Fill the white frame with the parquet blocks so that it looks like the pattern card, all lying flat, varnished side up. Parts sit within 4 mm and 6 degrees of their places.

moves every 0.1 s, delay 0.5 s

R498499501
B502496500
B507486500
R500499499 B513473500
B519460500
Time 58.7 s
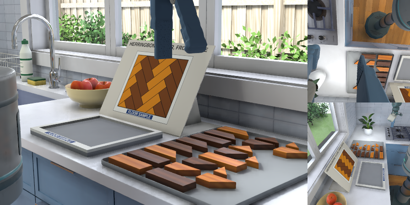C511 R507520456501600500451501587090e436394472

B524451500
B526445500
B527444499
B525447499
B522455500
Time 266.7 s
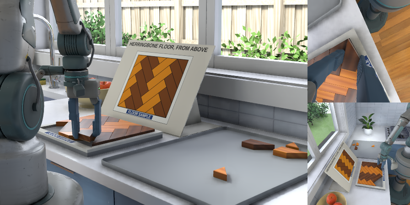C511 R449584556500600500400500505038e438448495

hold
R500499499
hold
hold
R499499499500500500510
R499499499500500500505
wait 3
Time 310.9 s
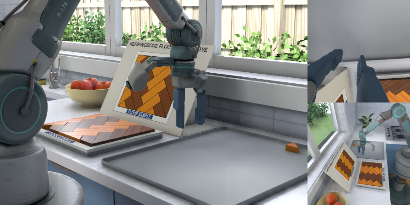C511 R524578562499600501408499460043e473461502

R563500483500491498500
R561500484500493499500
R554502485500496499500
R544505488
R528508492
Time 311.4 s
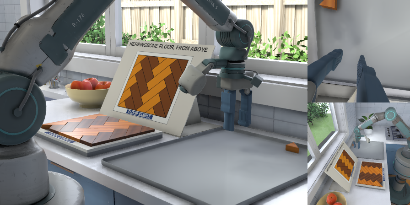C511 R556578553498600500420499440043e490472501

R516509495
R506506498
R502503499
R499501500
hold
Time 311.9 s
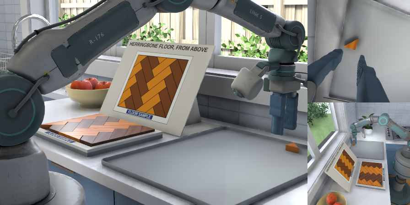C511 R587580545499600500427499432043e509491499

hold
hold
hold
hold
R498499500
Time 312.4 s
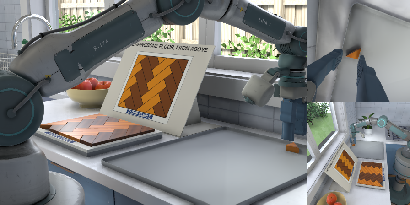C511 R590583544500600500426500432043e510494499

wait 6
R499504499500501500500
R498509498
R498513498500501500500
R498512498
R497508498
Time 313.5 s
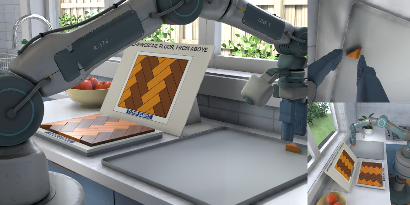C511 R590583545500600500426500432043e510493499

R497502497
R497500498
R498502499
hold
hold
